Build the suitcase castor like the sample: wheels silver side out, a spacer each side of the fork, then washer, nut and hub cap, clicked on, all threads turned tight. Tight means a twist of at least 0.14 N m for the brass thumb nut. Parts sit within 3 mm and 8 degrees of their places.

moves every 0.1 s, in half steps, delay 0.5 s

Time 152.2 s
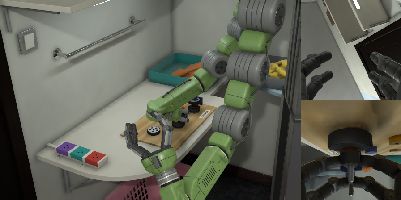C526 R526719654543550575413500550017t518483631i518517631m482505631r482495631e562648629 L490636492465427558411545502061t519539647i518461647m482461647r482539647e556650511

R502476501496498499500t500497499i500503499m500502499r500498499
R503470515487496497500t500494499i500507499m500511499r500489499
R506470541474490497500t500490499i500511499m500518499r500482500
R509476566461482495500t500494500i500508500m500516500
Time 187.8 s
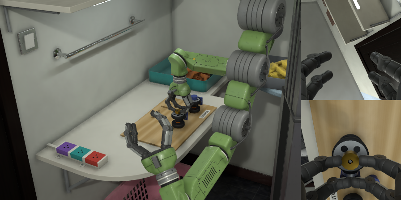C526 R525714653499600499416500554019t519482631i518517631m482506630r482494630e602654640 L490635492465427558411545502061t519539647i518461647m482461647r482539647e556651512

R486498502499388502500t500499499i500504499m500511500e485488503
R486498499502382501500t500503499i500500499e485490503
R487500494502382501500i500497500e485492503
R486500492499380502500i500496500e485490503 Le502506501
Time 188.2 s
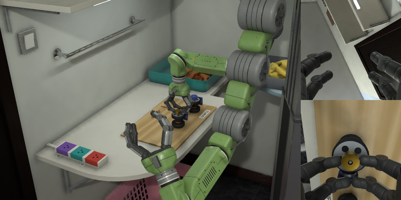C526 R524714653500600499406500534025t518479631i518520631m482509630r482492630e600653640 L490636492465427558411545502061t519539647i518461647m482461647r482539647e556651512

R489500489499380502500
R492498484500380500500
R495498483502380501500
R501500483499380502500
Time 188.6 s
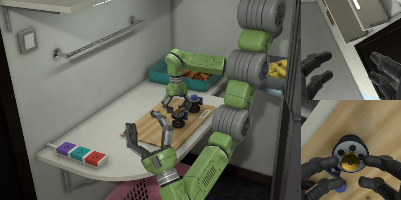C526 R521714653500600499410500457031t518477630i518524630m482520630r482480631e597651641 L490636492465427558411545502061t519539647i518461647m482461647r482539647e555650511

R505500484499380502500
R507498485500382500500
R511498486500382500500
R516500487500380500500
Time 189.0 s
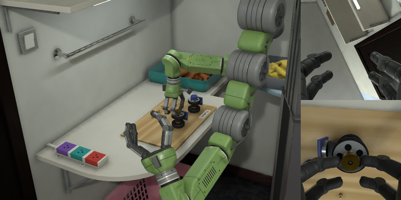C526 R519714650500600499464500407026t518479630i518521630m482521630r482479631e595650641 L490635492465427558411545502061t519539647i518461647m482461647r482539647e556651511

R517500491499380502500
R518500496499380502500
R521500499499380502500
R520498503500380503500
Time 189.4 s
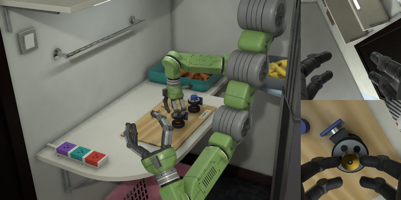C526 R519714647500600500548500412026t518479630i518521630m482521630r482479631e596648641 L490636492465427558411545502061t519539647i518461647m482461647r482539647e556651512

R519498508502382501500e517482498
R518500509500382500500e512482497
R516500512500380500500e510484497
R513500516500380500500e510488497
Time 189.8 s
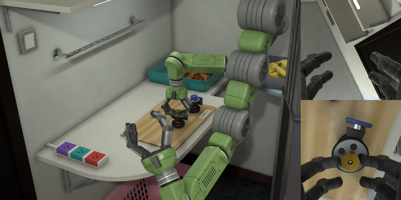C526 R522714645500600500600500490026t518479630i518521630m482521630r482479631e600646641 L490636492465427558411545502061t519539647i518461647m482461647r482539647e556651512

R511500519500380500500e505486497 Le502506501
R507500521499380502500e500488497
R502500520499384502500e497490498
R498498516502402501500e494490498
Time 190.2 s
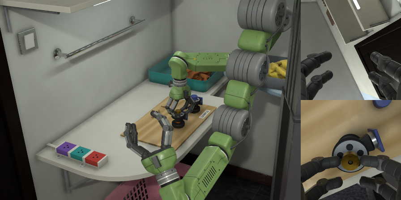C526 R526714646500600500573500569026t518479630i518521630m482521630r482479631e603642640 L490636492465427558411545502061t519539647i518461647m482461647r482539647e555650511

R498500512502424501500e493494499
R499500507500456500500e496496499
hold
hold
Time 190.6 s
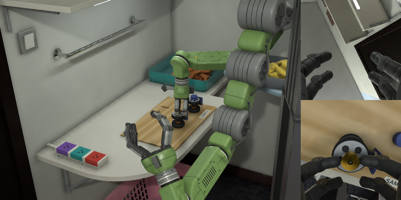C526 R528714649500600500506500600026t518479630i518521630m482521630r482479631e604640640 L490636492464427558411545502061t519539647i518461647m482461647r482539647e556650511

hold
R506498502500502500500t501505500i500495500m500495500r500505500
R507498501500506500500
R506500499500508500500t500501500i500499500m500495500r500505500
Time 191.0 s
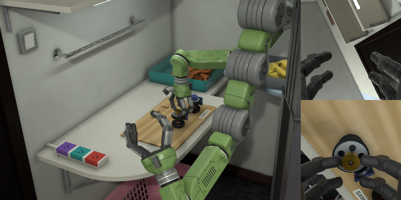C526 R527714651499600500451500587026t518479630i518521630m482521630r482479631e602639640 L490635492465427558411545502061t519539647i518461647m482461647r482539647e555650511

R504500501500510500500t500500499i500497498m500499499r500501499
R503500500500516500500t500503497i500492496m500495497r500505497
R504500498500524500500t500507496i500487494m500491495r500509495
R504500495499542502500t500508496m500491495r500509495
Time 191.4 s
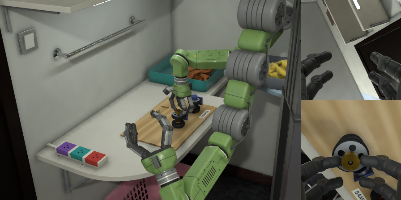C526 R527714651500600500453500588022t519481631i518520631m482517630r482482631e603639640 L490636492465427558411545502061t519539647i518461647m482461647r482539647e555650511

R505500491499564502500t500509497i500487495m500492497r500508497
R503498487500588500500t500510497i500487495
R500498484500608500500i500486494
R495500483500618500500t500508496i500486494m500498500
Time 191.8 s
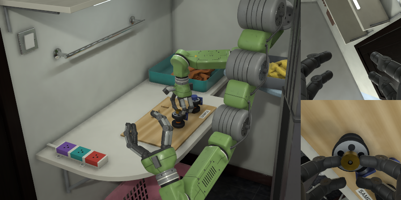C526 R528714651500600500463500593020t519481630i518518630m482512628r482488628e603639640 L490636492465427558411545502061t519539647i518461647m482461647r482539647e555650511

R492500484498620499500t500507496i500488494m500500501r500501500
R490500487498620499500t500505497i500490495m500502501r500498501
R485500490500620500500t500504498i500492497m500503502r500497502
R484500495500620500500t500503499i500494498m500504502r500496502
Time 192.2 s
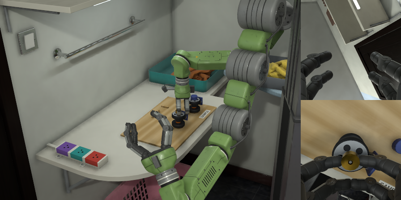C526 R528714648499600500522500598019t519483631i518518631m482506626r482493626e604641640 L490635492465427558411545502061t519539647i518461647m482461647r482539647e555650511

R484500498500620500500m500504502r500496502
R483500502500620500500
R482500506500620500500m500501500r500499500
R484500510498620499500t500505498i500492496m500499499r500501499
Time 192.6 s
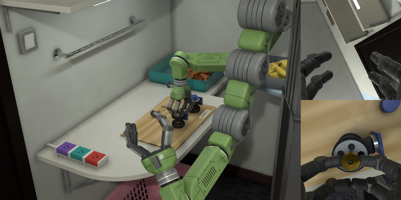C526 R525714645500600500588500547019t519482630i518518631m482508627r482492627e602644640 L490636492465427558411545502061t519539647i518461647m482461647r482539647e555650511

R486500514498620499500i500491496m500497499r500503499
R491500518500620500500t500506497i500490495m500497498r500503498
R494500521500620500500t500507497i500489495m500497498r500503498
R497500520500620500500t500506497i500490495m500498499r500502499
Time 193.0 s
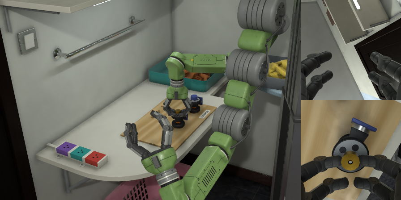C526 R522714645500600501596500474020t519482631i518518631m482511629r482488629e599646641 L490636492465427558411545502061t519539647i518461647m482461647r482539647e555650511

R502500520500620500500m500499500r500501500
R507500521500620500500i500491496m500500501r500500501
R511500519500620500500t500505498m500501501r500499501e506502499
R512500517500618500500i500492497m500502501r500498501
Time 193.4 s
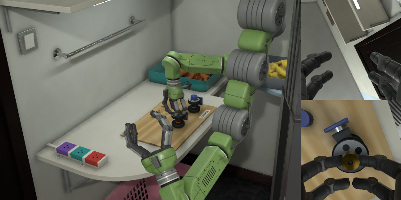C526 R519714648501600500533499405019t519482631i518518631m482509627r482491627e595649641 L490636492464427558411545502061t519539647i518461647m482461647r482539647e555650511

R517500514500618500500t500504498
R520500511500620500500i501493497m500502501r500498501
R522502507500620500500m500502501r500498501
R520502503500620500500
